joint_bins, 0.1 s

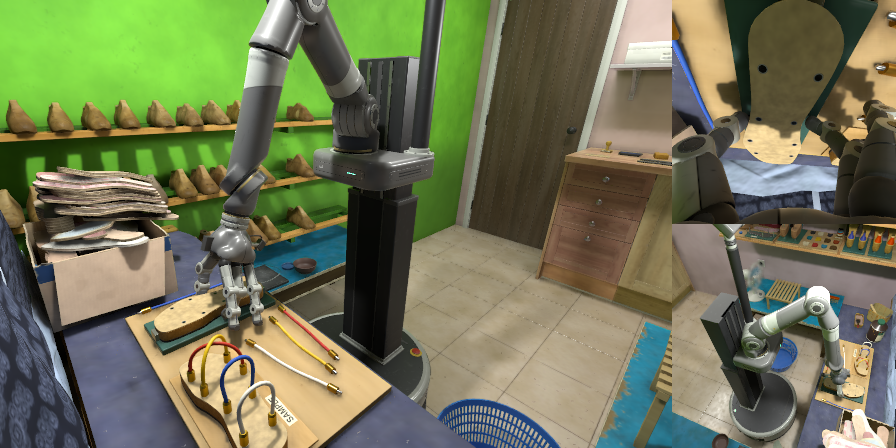R joints -18 45 -10 122 -34 -10 -44, 577 76 49, 34 4 -94, -10 100 0, 77, tips 0 -60 176, 30 108 169, 0 40 177, -30 109 169. Torso joints 798. Base. Camera 861 732 498, -66 -66 -36, -71 70 3

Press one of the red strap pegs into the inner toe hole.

128 126 128 130 127 128 128 105 128 134 128 128 123 131 128 119 126 128 123 131 128 128 128 128
